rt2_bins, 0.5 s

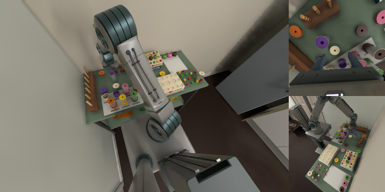R 561 165 143, -1 -1 -100, -52 -86 1, 73. Base. Camera -15 127 733, 45 -17 -88, -35 -94 0

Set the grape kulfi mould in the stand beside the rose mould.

0 173 148 119 128 128 128 87 128 128 128
